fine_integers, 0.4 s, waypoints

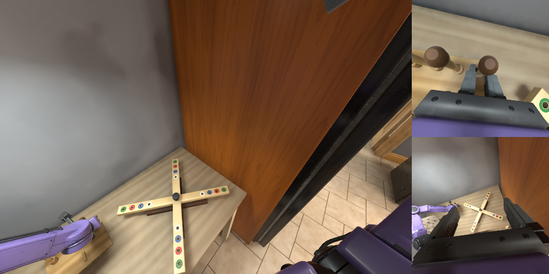R 344 -275 1607, 67 42 -61, 43 -89 -15, 94. L 506 396 860, 50 30 -81, 51 -86 0, 21. Base. Camera 132 -26 1565, 74 -24 -63, -31 -95 0
34385,-27476,160735,-25188,-4735,-11623,9400,50630,39555,86035,-27451,-7498,-8832,2131,0,0,0

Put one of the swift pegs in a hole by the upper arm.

34372,-27504,160733,-25185,-4733,-11624,9400,50613,39571,86297,-27444,-7501,-8825,25,2,-2,-4
